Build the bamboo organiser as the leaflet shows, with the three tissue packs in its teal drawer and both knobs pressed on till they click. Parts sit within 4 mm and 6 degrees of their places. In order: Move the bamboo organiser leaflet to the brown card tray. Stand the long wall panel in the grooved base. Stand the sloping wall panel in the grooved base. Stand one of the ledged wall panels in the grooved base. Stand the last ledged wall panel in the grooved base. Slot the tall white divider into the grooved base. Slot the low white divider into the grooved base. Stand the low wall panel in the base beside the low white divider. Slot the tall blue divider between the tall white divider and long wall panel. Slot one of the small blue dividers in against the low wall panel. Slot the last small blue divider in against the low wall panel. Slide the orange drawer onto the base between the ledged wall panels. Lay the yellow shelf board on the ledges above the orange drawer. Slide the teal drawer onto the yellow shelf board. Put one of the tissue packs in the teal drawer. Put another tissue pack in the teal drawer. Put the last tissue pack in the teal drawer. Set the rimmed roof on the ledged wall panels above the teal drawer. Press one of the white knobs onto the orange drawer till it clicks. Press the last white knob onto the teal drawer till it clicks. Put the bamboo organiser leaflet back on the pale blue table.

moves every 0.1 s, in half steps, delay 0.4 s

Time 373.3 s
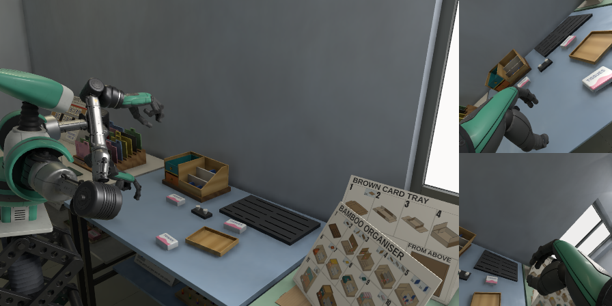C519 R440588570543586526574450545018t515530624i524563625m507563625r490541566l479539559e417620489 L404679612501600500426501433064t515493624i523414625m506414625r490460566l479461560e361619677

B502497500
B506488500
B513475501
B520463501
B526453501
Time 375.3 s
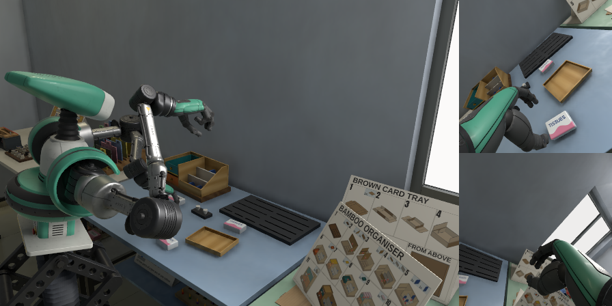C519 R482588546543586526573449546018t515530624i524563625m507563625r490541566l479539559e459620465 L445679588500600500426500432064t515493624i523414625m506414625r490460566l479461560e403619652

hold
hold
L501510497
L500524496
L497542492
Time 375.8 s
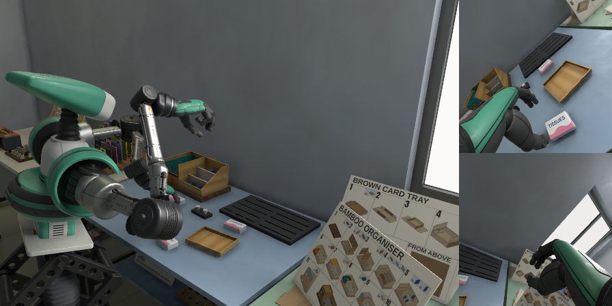C519 R482588546543586526573450546018t515530624i524563625m507563625r490541566l479539559e460620465 L446679587500600500426500432064t515493624i523414625m506414625r490460566l479461560e403619652

L497554492500502500500
L499558494
L500554496
L499538498e505512492
L500522500
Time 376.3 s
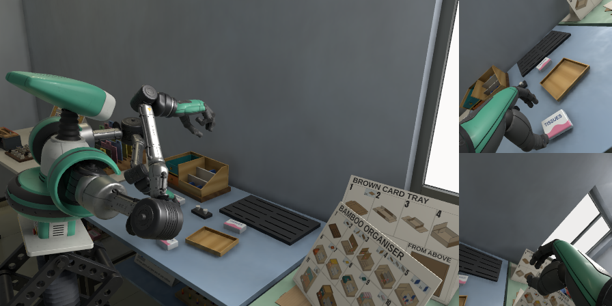C519 R482588546543586526573450546018t515530624i524563625m507563625r490541566l479539559e459620465 L446685586500600500426500432064t515493624i523414625m506414625r490460566l479461560e404621651

L500508500
hold
hold
hold
hold
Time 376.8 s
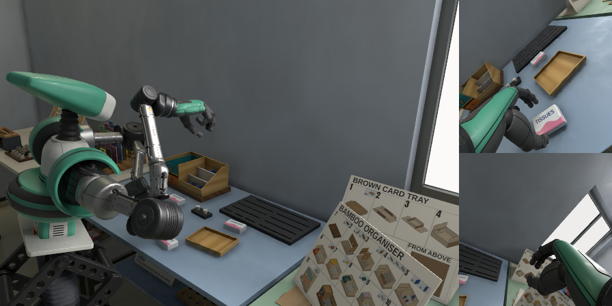C519 R482588546543586526573450546018t515530624i524563625m507563625r490541566l479539559e460620465 L446695586500600500426500433064t515493624i523414625m506414625r490460566l479461560e405626649

L500512500502500499500
L500526500
L500540500
L502546499
L500540500
L500524500
L498510501
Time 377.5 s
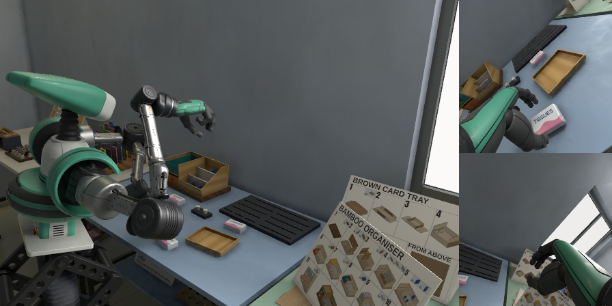C519 R482588546543586526573450546018t515530624i524563625m507563625r490541566l479539559e460620465 L446697586500600501426501433064t515493624i523414625m506414625r490460566l479461560e405628648

hold
L500500500
hold
hold
Lt500493500i500505500m500505500
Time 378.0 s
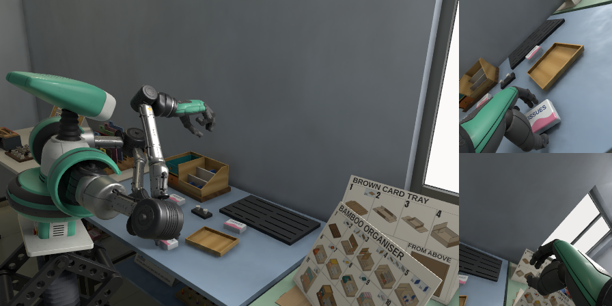C519 R482588546543586526573450546018t515530624i524563625m507563625r490541566l479539559e460620465 L446706586500600501426501433064t515493624i523414625m506414625r490460566l479461560e405632647

hold
Lt500494500i500505500m500505500
Lt500496500i500505500m500505500
Lt500496500i500505500m500505500
Lt500496500i500505500m500505500
Lt500501500i500505500m500501500
Lt500498500i500501500l500500499
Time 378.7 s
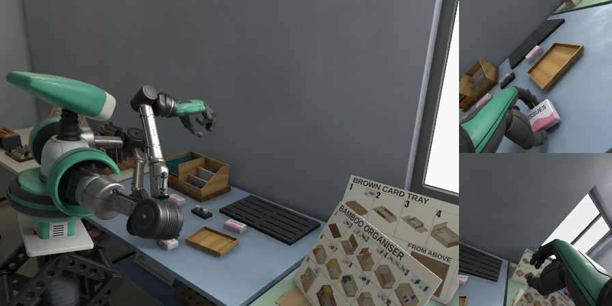C519 R482588546543586526573450546018t515530624i524563625m507563625r490541566l479539559e460620465 L446706586500600501426501433053t515486624i523419625m506419625r490460566l479461560e405632647

Lt501492499i500502499m500502499r500500498l500500498
Lt501488499i500503499m500504499r500500497l501500497
Lt501490499r500500497
Lt501490499i500505500m500505499r500500497l501499497
Lr500500497
Lr500500497l500500498
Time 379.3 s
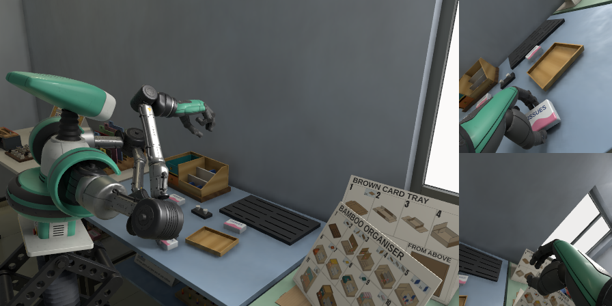C519 R482588546543586526573450546018t515530624i524563625m507563625r490541566l479539559e460620465 L446706586500600501426501433046t515484624i523423625m506423625r490460566l478461559e405632647

Lr500500497l500500498
hold
L500496500r500499497l500499498
L500490500
L500482500
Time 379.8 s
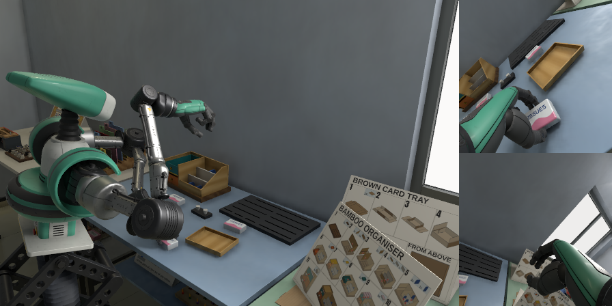C519 R482588546543586526573450546018t515530624i524563625m507563625r490541566l479539559e460620465 L446706586500600501426501433045t515483624i524423625m506423625r490460561l479460555e405632647

L500474500r499499499l500499499e501482502
L500458500e500474504
L500440500e498468508
L500426504r500499499l500499499e496464512
L501418509e492460517
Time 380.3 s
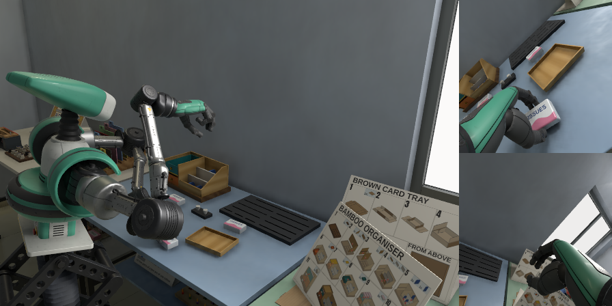C519 R482588546543586526573450546018t515530624i524563625m507563625r490541566l479539559e460620465 L446704586500600501426501433045t515483624i524423625m506423625r490459557l479460552e405631647

L501418525e482460528
L502424541e469460541
L502442564e454466552
L501458582e439472561
L500476599500498500500e423482569
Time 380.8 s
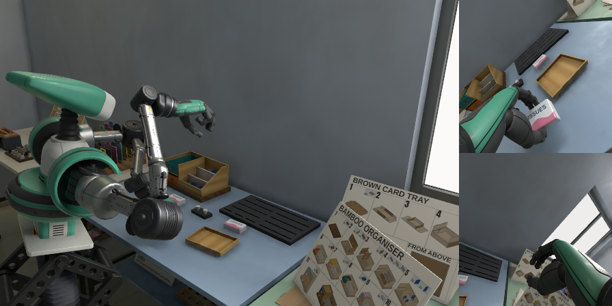C519 R482588546543586526573450546018t515530624i524563625m507563625r490541566l479539559e459620465 L446689586501600500426501433045t515483624i524423625m506423625r490458556l478458551e404623650

L503484611e412486566
L503490616500498500500e406490561
L503492616e405492552
L503490616500498500500
L502492617
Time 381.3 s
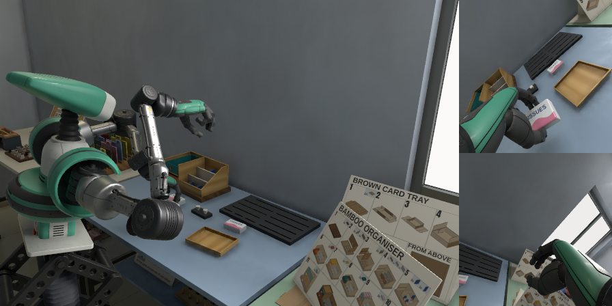C519 R482588546543586526573450546018t515530624i524563625m507563625r490541566l479539559e460620465 L446675603501600500426501433045t515483624i524423625m506423625r490457556l478458551e392615663

L502490617500498500500
L504490617500498500500
L504490617e429498514
L503490616500498500500e441496508
L503490616e449500506
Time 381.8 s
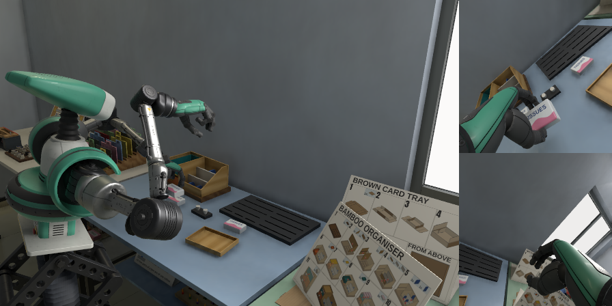C519 R482588546543586526573450546018t515530624i524563625m507563625r490541566l479539559e459620465 L447673633501600500427501432045t515483624i524423625m506423625r490457556l478458551e368614676

L503492616500498500500e455502504
L504488617
L504488617
L503492616500498500500
L504490617
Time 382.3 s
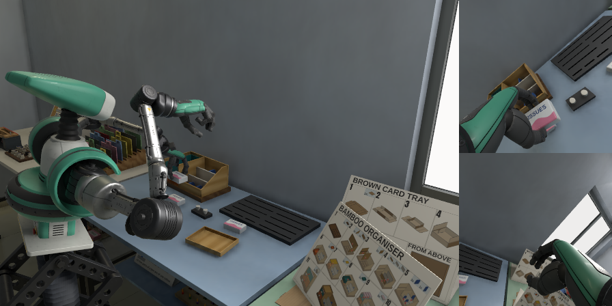C519 R482588546543586526573450545018t515530624i524563625m507563625r490541566l479539559e459620465 L448671663500600500428500431045t515483624i524423625m506423625r490457556l478458551e351614679

L504490617
L503490618502498499500
L503490616e516496499
L504492613e525494499
L504494601501498497500
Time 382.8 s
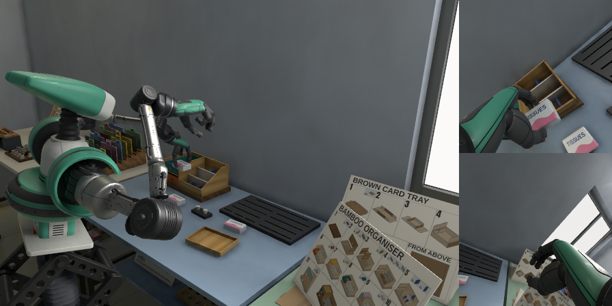C519 R482588546543586526573450546018t515530624i524563625m507563625r490541566l479539559e459620465 L449668692499600500428499430045t515483624i524423625m506423625r490457556l478458551e346615679

L503502588
L502506567
L503508547
L502510527
L503508512
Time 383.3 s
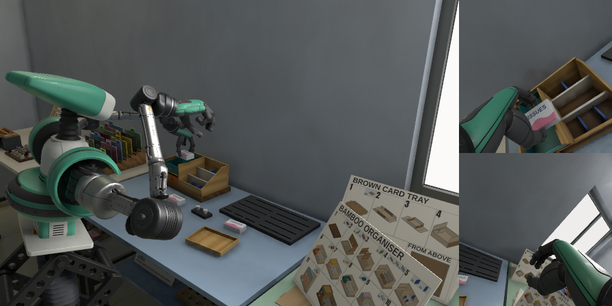C519 R482588546543586526573450546018t515530624i524563625m507563625r490541566l479539559e459620465 L450666721500600500429500429045t515483624i524423625m506423625r490457556l478458551e350615679

hold
L500502500
hold
hold
hold
